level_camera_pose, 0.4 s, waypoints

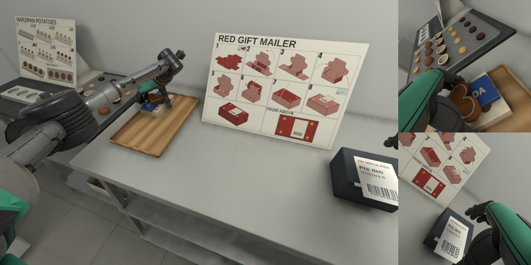R 344 282 189, 6 99 14, 37 -15 92, 96, tips 15 -12 123, 21 106 124, 4 106 125, -13 107 122, -28 103 103. L -186 415 626, 0 100 10, 92 4 -39, 96, tips 15 12 123, 21 -105 124, 4 -106 125, -13 -107 121, -28 -104 102. Base. Head 22 38. Camera 1324, -3 69 73, 100 4 0
R586571297506599514537485592096t500500500i500500500m500500500r500500500l500500500 L453604407500600510592504461096t500500500i500500500m500500500r500500500l500500500 B500500500 E500500

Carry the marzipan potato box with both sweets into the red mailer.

Ri500499500m500499500l500501499 L453604407500600510592504461086t500491501i500509501m500508500r500511500l500504502
